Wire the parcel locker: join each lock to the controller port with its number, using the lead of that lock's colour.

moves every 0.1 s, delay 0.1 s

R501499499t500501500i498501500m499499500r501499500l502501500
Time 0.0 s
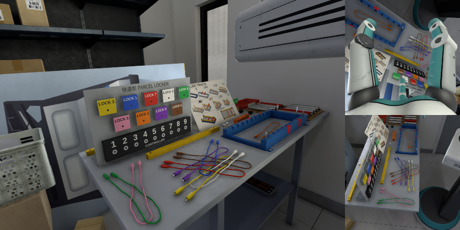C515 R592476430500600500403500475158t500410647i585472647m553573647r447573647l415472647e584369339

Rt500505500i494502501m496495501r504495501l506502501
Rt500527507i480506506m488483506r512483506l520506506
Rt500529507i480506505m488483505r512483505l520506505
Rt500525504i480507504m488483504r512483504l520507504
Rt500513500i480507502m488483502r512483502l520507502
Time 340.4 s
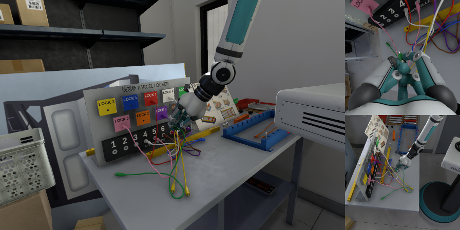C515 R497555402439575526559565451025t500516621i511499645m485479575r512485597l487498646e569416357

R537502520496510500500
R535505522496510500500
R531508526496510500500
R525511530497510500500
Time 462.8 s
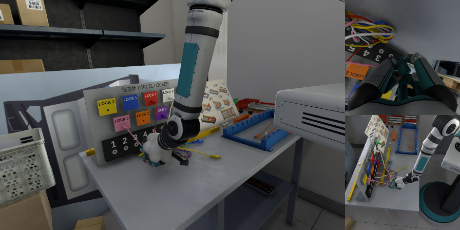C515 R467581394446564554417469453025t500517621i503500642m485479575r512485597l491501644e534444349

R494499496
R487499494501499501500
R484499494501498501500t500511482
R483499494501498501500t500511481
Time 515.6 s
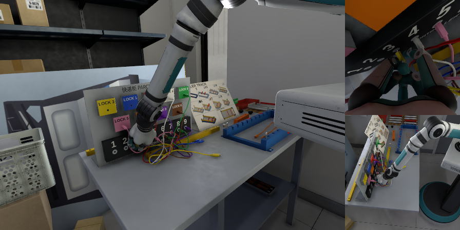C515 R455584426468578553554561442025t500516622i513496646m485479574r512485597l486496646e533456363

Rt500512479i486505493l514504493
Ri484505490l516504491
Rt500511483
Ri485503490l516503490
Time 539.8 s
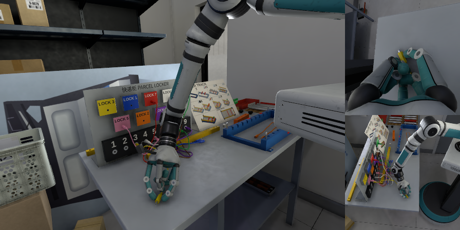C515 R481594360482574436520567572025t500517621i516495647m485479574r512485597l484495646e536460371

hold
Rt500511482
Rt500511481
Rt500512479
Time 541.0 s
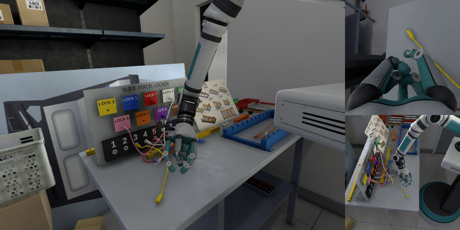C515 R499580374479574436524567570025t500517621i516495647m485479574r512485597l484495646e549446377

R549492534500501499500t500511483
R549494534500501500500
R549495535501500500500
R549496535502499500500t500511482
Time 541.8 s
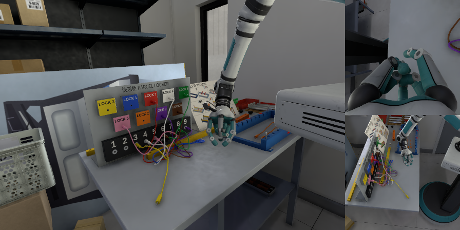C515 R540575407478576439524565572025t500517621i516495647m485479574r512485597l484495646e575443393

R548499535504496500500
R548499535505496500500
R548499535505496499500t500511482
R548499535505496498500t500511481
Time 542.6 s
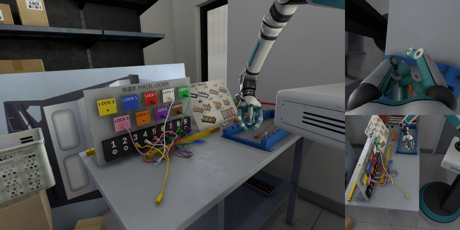C515 R582575440486584447516555582025t500517621i516495647m485479574r512485597l484495646e597448403

R547500534506498497500
R544502531506499497500t500511482
R538507526505500497500t500511481
R526512519t500512479
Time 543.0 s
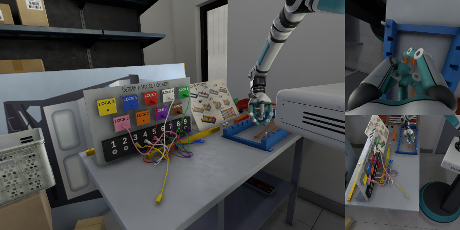C515 R602576456490588454517547587025t500516623i516495647m485479574r512485597l484495646e606454406

R515514511501499499500
R506509504t500511483
hold
hold
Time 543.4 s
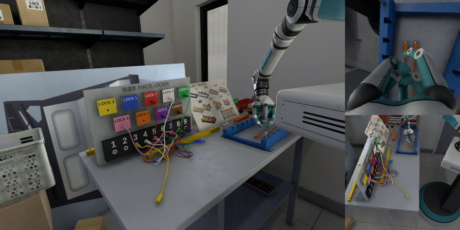C515 R608581461491589455516546587025t500517621i516495647m485479574r512485597l484495646e610462409

Rt500511482
Rt500511481
Rt500512479
hold
R499499499t500511483
hold
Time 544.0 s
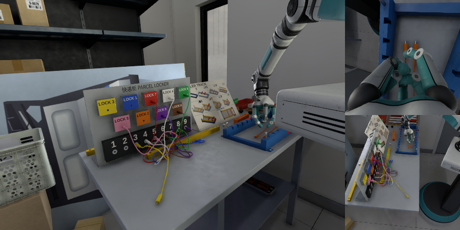C515 R607581461492589455516546587025t500517621i516495647m485479574r512485597l484495646e610461409

hold
Rt500511482i501499500l498499500
Rt500511481
Rt500512479
hold
Rt500511483
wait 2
Rt500511482
Rt500511481
Rt500512479
hold
Rt500511483
Ri502499500l498499500
hold
Rt500511482
Rt500511481
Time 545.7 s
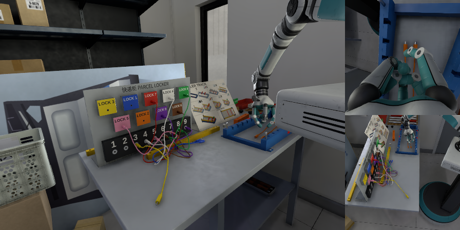C515 R607581461492589455516546587025t500516622i518494647m485479574r512485597l481494646e610461409

Rt500512479
hold
Rt500511483
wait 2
Rt500511482
Rt500511481
Rt500512479
hold
R500500499t500511483
R498508496498500500500
R495517492496500501500
R494523491495500501500t500511482
R495525492495500501500t500511481
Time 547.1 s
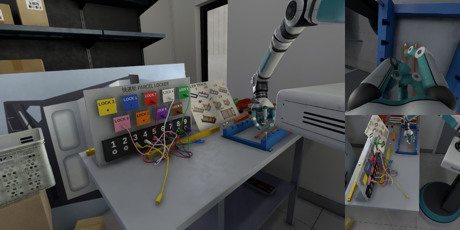C515 R606586458491587451516550585025t500516622i519494647m485479574r512485597l480494646e609468411

R497522494t500512479
R499515497
R499506499500500500500t500511483
hold
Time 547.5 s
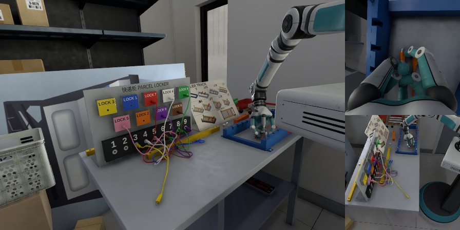C515 R605594457491585448516553583025t500517621i519494647m485479574r512485597l480494646e609474412

R500499499
Rt500511482
Rt500511481
Rt500512479
R501500499
Rt500511483
Ri501501499
R500500499
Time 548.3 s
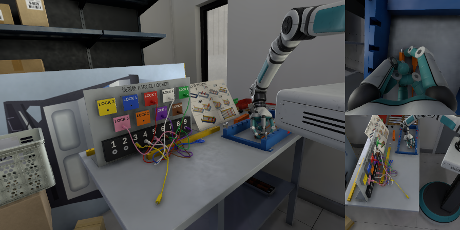C515 R605595457490585448516553583025t500517622i519493647m485479574r512485597l480494646e609474412

Rt500511482i501502499
Rt500511481i492504500l508503500
Rt500512479i490504498l511504497
Ri492504498l509504497
Rt500511483i499503500l502502499
Ri502503501l498501501
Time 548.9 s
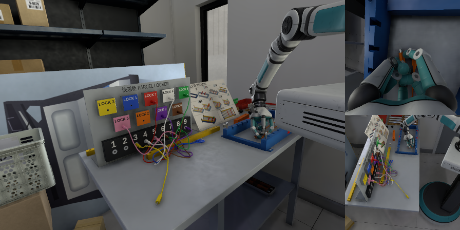C515 R604595457490585448516553583025t500517621i514495646m485479574r512485597l487496646e609474412

Ri504503502
Rt500511482i505503502l497501502
Rt500511481i506503502l496501502
Rt500512479i507503502l495501502
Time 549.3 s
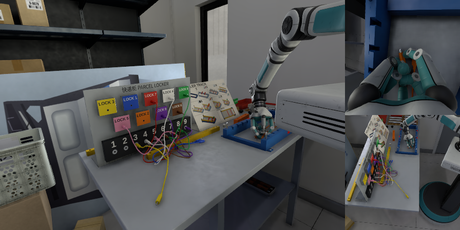C515 R605594457490585448516553583025t500516622i514495647m485479574r512485597l486496646e609474412

Ri508502503l494501502
Rt500511483i509502503l493500503
Rl493500503
Ri509503503
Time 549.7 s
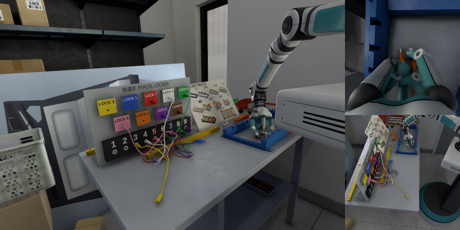C515 R605594457491585448516553583025t500517621i516495647m485479574r512485597l484496647e609474412

hold
hold
R500501498
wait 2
Rt500511483i492501499l509501498
Ri484503492l517504492
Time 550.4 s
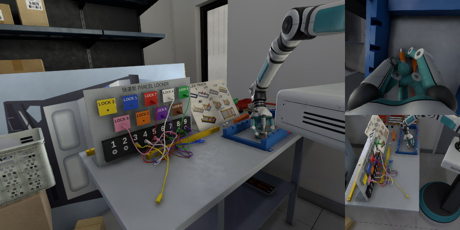C515 R605594457490585448516553583025t500517622i518496648m485479574r512485597l482495649e609474412

Rl516504492
Rt500511481i489504493l510503494
Rt500511480i491503495l508503495
hold
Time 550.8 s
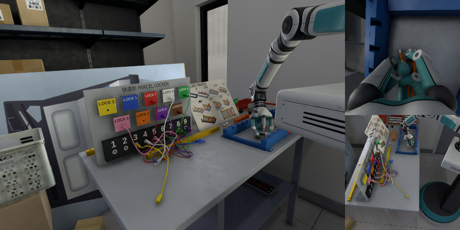C515 R605594456491585448516553583025t500517621i513496647m485479574r512485597l489497646e609474412

R500500500t500511483i491502495l507502496
hold
hold
R500490499t500511482
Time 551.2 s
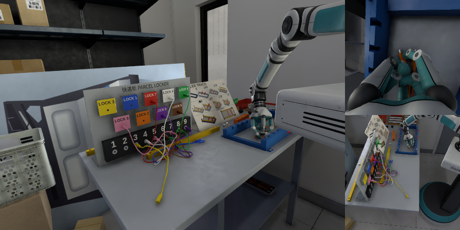C515 R604594457491585448516553583025t500517622i513496647m485479574r512485597l488497646e609474412

R499479498
R495468497502503501500t500512480i490502495
R490463494503505503500i489502494
R482466489503506504500t500511483i488503493l508499496
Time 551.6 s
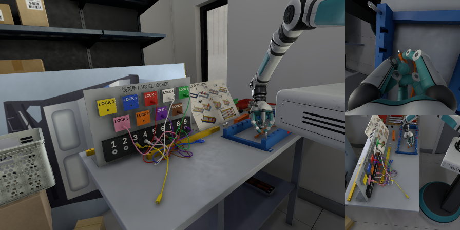C515 R603584456488586450518552584025t500517621i512496646m485479574r512485597l488499646e608466410

R475473484502507504500i489503494
R471482479500509504500
R470489475499510504500
R469495473499511504500
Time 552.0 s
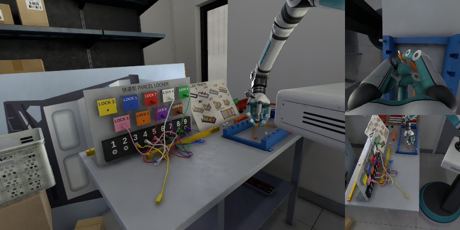C515 R591574448477586454525551582025t500516622i511497646m485479574r512485597l488500646e606451404

R469498472499512504500
R470501471498513504500
R470503472498513503500
R470505472498513502500
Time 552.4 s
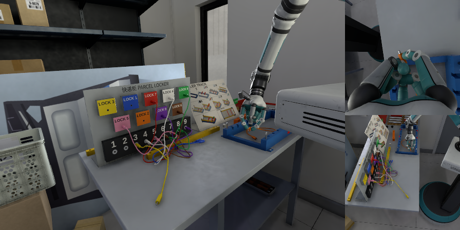C515 R577574435465583457537554575025t500517621i511497646m485479574r512485597l488500646e603442400

R470506472498513501500
R469508473497511500500
R470509473497510499500
R470510473497509499500
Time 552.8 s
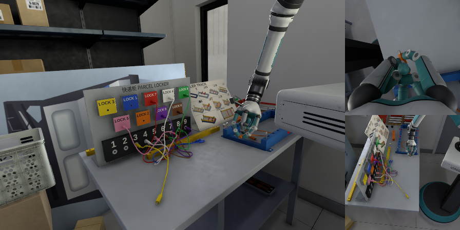C515 R562578422457582462551557564025t500516622i511497646m485479574r512485597l488500646e596438396

R470511473497507498500
R470513474498505498500
R471516475498503498500
R474520477498501498500
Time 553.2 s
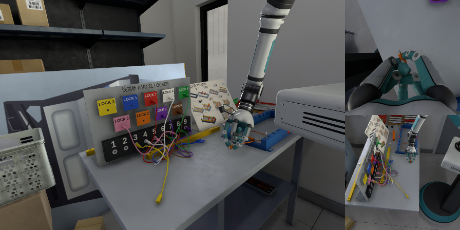C515 R550583411456582462558557558025t500517622i511497646m485479574r512485597l488500646e589438395

R477522481498500498500
R483520486
R490516490
R496508495
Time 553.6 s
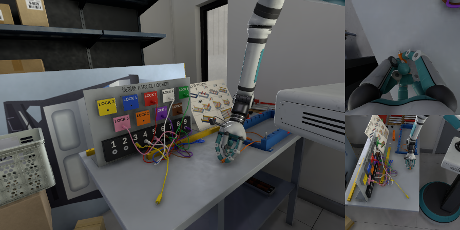C515 R541593403459582460560557556025t500517622i511497646m485479574r512485597l488500646e580444396

hold
hold
hold
hold
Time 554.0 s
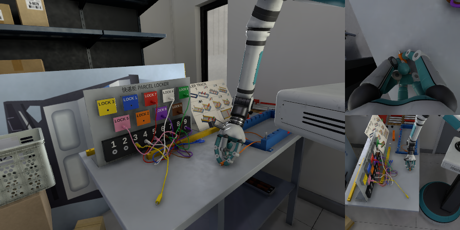C515 R541594403458582460560557556025t500517622i511496646m485479574r512485597l488499646e579446397

Rt500509487i506498500l494498500
Rt500511480i508497500l492497500
Ri508497500l492497500
Rt500511483i504499501m502502516l496498501
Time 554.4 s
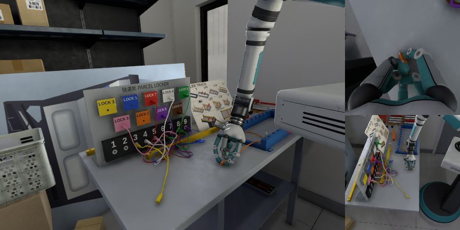C515 R541594403458582461560557556025t500517621i516495646m485479575r512485597l483498645e579446397

Ri499500501l501499501
Rt500511483l503499501
Ri497501500l504499501
Rt500511481
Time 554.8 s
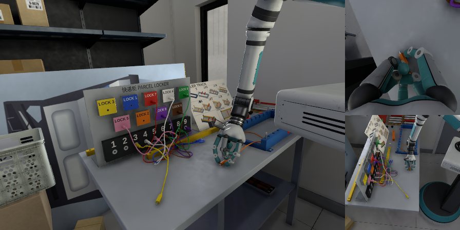C515 R541594403458582461560557556025t500516622i517494647m485479575r512485597l482496647e579446397

Rt500511480
hold
Rt500511483
hold
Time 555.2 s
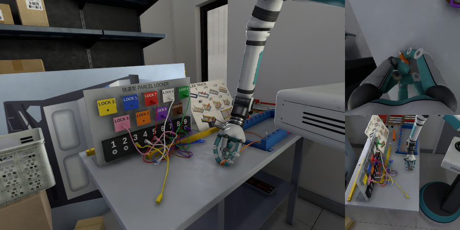C515 R541594403458582461560557556025t500516623i516495647m485479575r512485597l485495647e579446397

hold
Rt500511482
Rt500511481
Rt500512480
hold
Rt500511483
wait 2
R503486501
R505471504t500511481
R511463512502500501500t500512480
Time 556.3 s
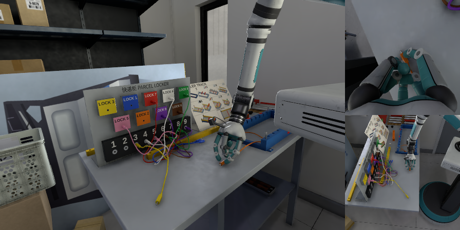C515 R541590403458582461559557556025t500516623i516495647m485479575r512485597l485495647e579444396

R518462520503500503500
R526467531503499503500t500511483
R531474538503498503500
R533481542503495502500
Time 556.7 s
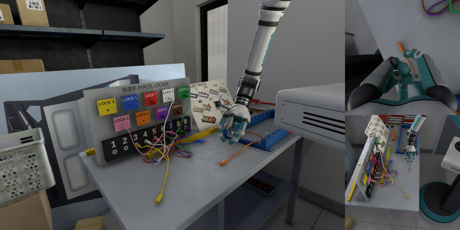C515 R550575415456582464557557559025t500517622i516495647m485479575r512485597l485495647e588434391

R534485543503493501500t500511482
R534486544503492499500t500511481
R534486544503490498500t500512480
R533487544503489496500
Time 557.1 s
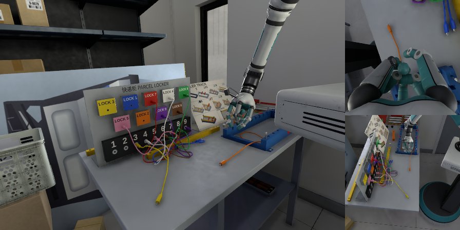C515 R566568437460584463548554569025t500517621i516495647m485479575r512485597l485495647e598437396

R533489544504490495500t500511483
R532498543503491495500
R531510540501492494500
R524524532500493494500t500511482
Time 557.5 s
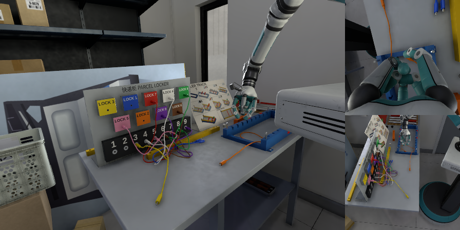C515 R578566455470587461542548577025t500517622i516495647m485479575r512485597l485495647e601444400

R517532523499494496500t500511481
R509531512499496497500t500512480
R504525505500497498500
R501513501t500511483
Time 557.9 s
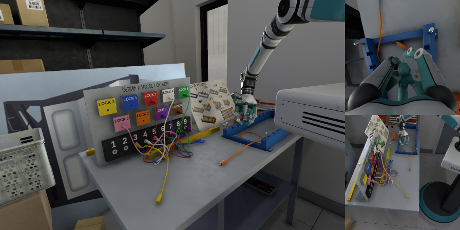C515 R584579464479588458539547579025t500517621i516495647m485479575r512485597l485495647e602461409

hold
hold
Rt500511482
Rt500511481
Rt500512480i502499500l498499500
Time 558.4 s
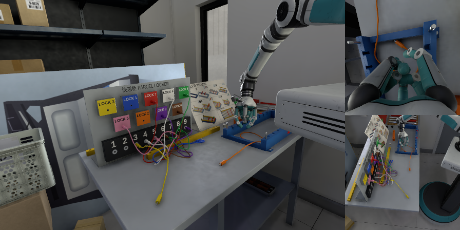C515 R584581465480588458538547580025t500517621i516495647m485479575r512485597l484495647e602464410

hold
Rt500511483
Ri501500500
hold
Rt500511482
Rt500511481
Rt500512480
hold
Rt500511483
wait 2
R498507492498501501500t500511482
R495515486495502502500t500511481
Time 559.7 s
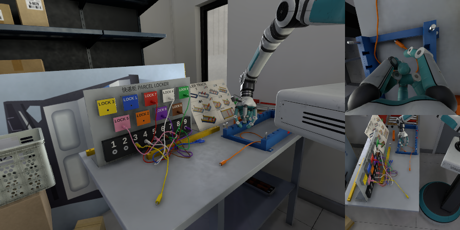C515 R584581465480588458538547580025t500517622i517494647m485479575r513485597l483494647e602464410

R493522484494503503500t500512480
R493524485495504503500
R495521488496503502500t500511483
R497515493
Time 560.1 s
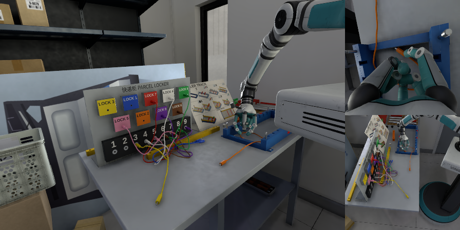C515 R581592458474583451540555573025t500517621i517494647m485479575r512485597l483494647e602472412

R499507497500500501500
hold
Rt500511481l500500499
Rt500512479
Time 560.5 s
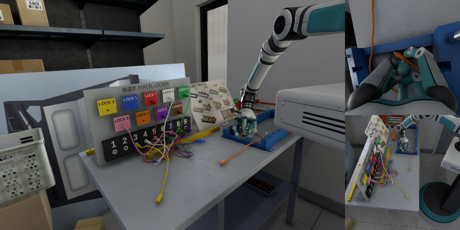C515 R581595457473583451540556573025t500516622i517494647m485479575r512485597l483494646e602474412

Ri492503500l508503500
Rt500511483i488504496l512504496
Ri487504494l513504494
Ri485505491l517506490
Rl516504490
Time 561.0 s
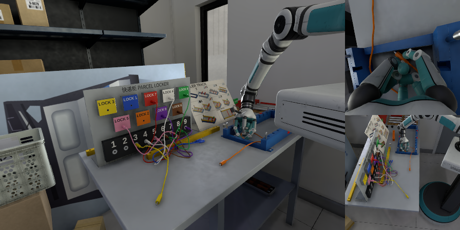C515 R581594457473583451540556573025t500517622i513497646m485479575r512485597l487497647e602474412

Rt500511481i487502493l515503491
Rt500512479
hold
Rt500511483
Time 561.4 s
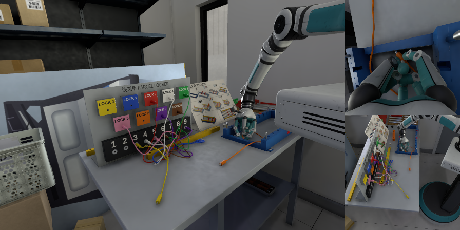C515 R581594457473583451540556573025t500517622i512498645m485479575r512485597l488497646e602474412

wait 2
R502490500
R502478500500501500500
R501467497501504501500
R498463493502508503500
